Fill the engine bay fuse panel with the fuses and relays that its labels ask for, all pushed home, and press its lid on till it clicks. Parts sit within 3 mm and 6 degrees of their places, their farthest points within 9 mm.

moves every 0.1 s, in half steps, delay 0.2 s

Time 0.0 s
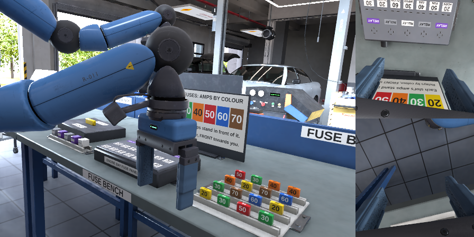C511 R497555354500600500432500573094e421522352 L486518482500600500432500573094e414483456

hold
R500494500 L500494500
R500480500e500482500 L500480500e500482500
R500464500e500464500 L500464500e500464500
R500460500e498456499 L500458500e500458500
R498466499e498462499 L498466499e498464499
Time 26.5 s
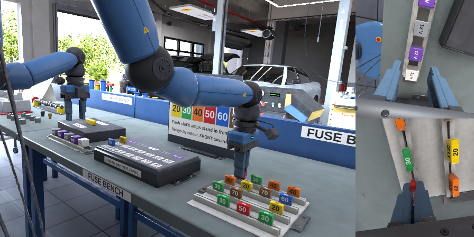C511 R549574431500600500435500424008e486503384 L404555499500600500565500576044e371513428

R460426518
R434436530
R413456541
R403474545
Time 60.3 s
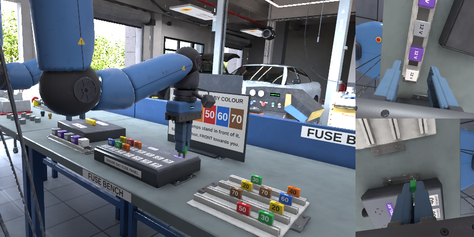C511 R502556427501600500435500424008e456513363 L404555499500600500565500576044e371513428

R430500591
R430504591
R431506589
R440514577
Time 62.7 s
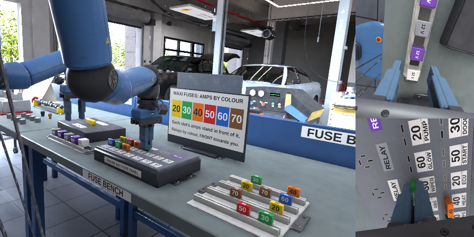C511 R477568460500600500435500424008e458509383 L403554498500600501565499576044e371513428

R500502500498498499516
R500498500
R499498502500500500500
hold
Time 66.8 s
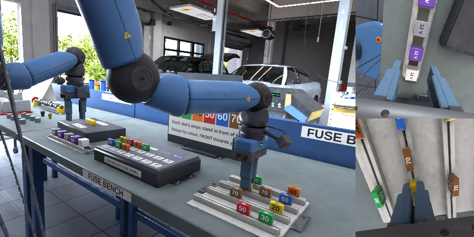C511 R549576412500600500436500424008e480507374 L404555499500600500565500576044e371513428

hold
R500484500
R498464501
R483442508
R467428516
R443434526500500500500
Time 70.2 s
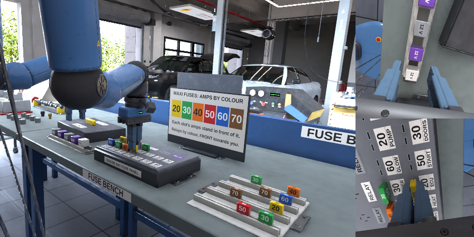C511 R468566451500600500435500424008e455512372 L404555499500600500565500576044e371513428

R500534500
R500528500
hold
hold
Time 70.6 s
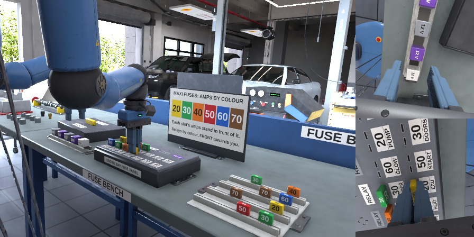C511 R468568451501600500435501424008e455512373 L403554498500600501565499576044e371513428

R500514500
R500502500500500500516
R500498500
hold
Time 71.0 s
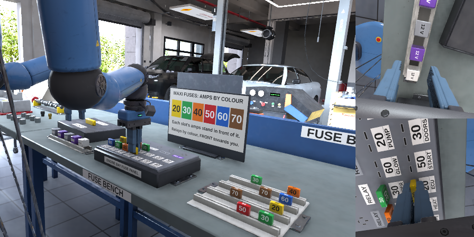C511 R468568451501600500435501424008e455512372 L404555499500600500565500576044e371513428

R500498500500500500500
hold
hold
R500496500
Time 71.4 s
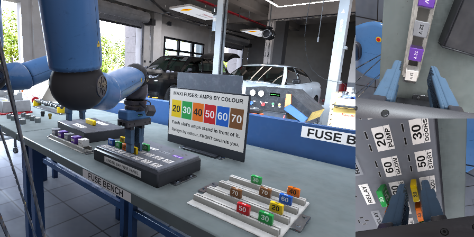C511 R468567451500600500435500424024e455512372 L404555499500600500565500576044e371513428

R502480501
R509464496
R536462481
R566470462
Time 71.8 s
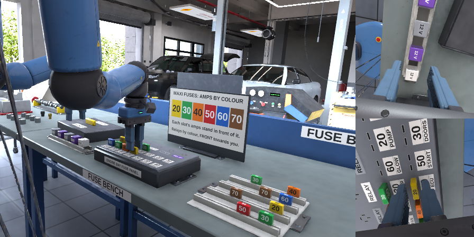C511 R469563451500600500435500424024e455512372 L404555499500600500565500576044e371513428

R586480450
R595490446
R599496447
R597500447
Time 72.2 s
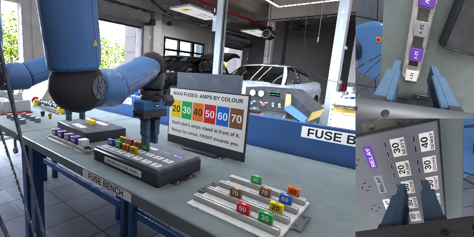C511 R487558441500600500435500424024e456512368 L404555499500600500565500576044e371513428

R597500447
R597500447
R597500447
R599500446
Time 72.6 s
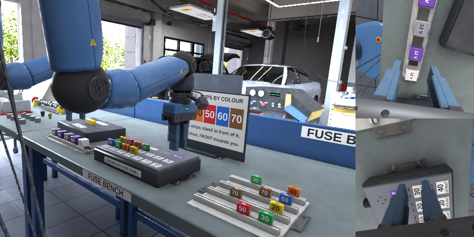C511 R508558429500600500435500424024e459512367 L404555499500600500565500576044e371513428

R599500446
R599502447
R599500447
R599500447
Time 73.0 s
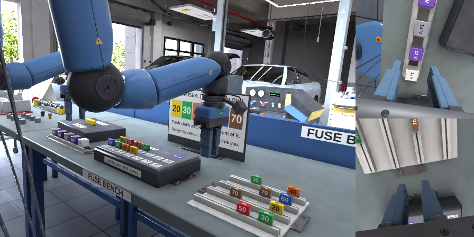C511 R529558417500600500435500424024e466511369 L404555499500600500565500576044e371513428

R599500447
R597502447
R597510447
R594520450
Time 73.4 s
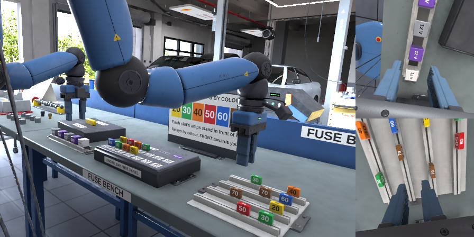C511 R551559406500600500435500424024e479508371 L404555499500600500565500576044e371513428

R575534460
R553544473
R526540486
R507528496
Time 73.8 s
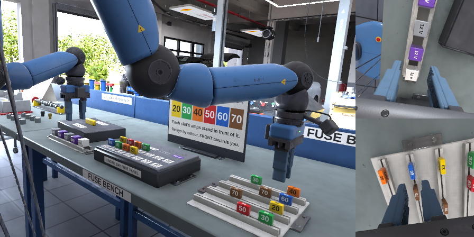C511 R567566397500600500435500424024e491503372 L404555499500600500565500576044e371513428

R498514499
R498504501
hold
hold
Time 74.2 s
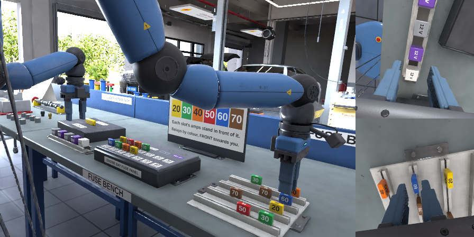C511 R568570396500600500435500424024e492503372 L404555499500600500565500576044e371513428

R501516498
R501528498
R500524500
R500516500500500500476
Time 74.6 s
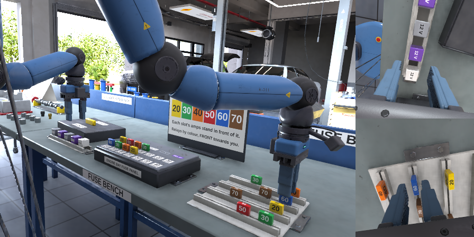C511 R568573396500600500435500424024e493503372 L404555499500600500565500576044e371513428

R500510500
R502506501
R500502500
hold
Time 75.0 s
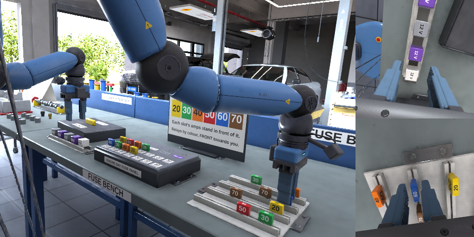C511 R568576396500600500435500424015e493502372 L404555499500600500565500576044e371513428

hold
hold
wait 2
R500484500
R498464501
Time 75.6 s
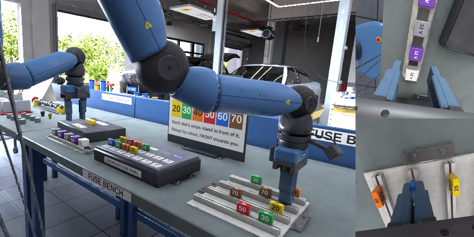C511 R568576396500600500435500424008e493502372 L404555499500600500565500576044e371513428

R485440509
R468426520
R447434538
R427452549
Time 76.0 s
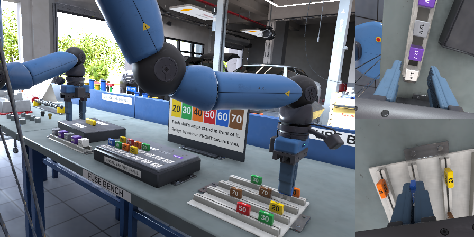C511 R566566397501600500435500424008e489504372 L404555499500600500565500576044e371513428

R417470555
R414484558
R414494560
R414498560
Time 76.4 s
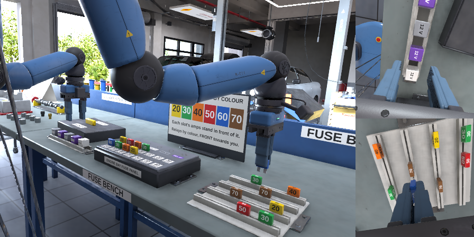C511 R550557408501600500435500424008e478508372 L404555499500600500565500576044e371513428

R414500560
R414500560
R412500559
R414500560
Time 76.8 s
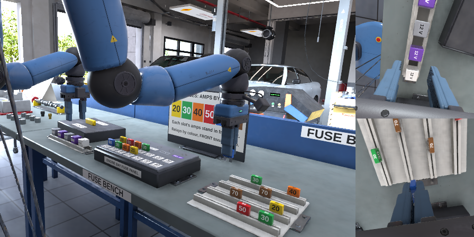C511 R531556421501600500435500424008e469510372 L404555499500600500565500576044e371513428

R414500558
R414500558
R414500560
R414502560
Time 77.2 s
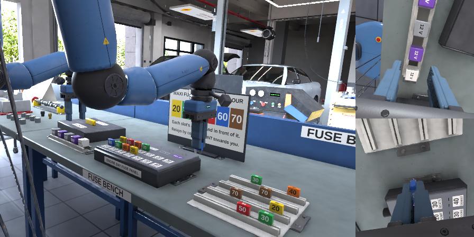C511 R512556434501600500435500424008e463511373 L404555499500600500565500576044e371513428

R416504559
R419508557
R431518548
R449526536
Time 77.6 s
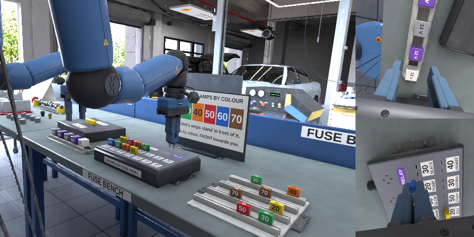C511 R494557447501600500435500424008e460511376 L404555499500600500565500576044e371513428

R472526520
R491522504
R501514498
hold
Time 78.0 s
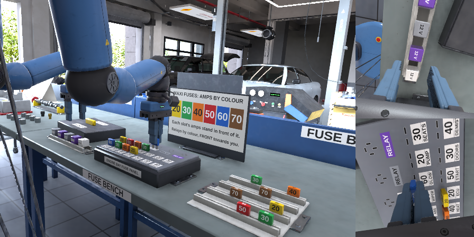C511 R484562454500600500435500424008e459511378 L404555499500600500565500576044e371513428

hold
hold
R499504502
R499510502
